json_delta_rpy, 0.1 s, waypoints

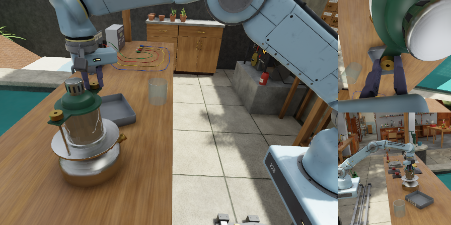R 716 -121 233, 1 0 -100, 85 53 0, 23. Base. Camera 504 343 460, -1 -84 -55, -100 -2 5

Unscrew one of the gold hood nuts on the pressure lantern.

{"arm": {"position": {"x": -1.9, "y": 0.3, "z": -0.5}, "rotation": {"roll": -0.4, "pitch": 0.2, "yaw": 15.7}, "grip": 0.20}, "base": {"forward": 0.0, "left": -0.5, "turn_left": 0.0}}
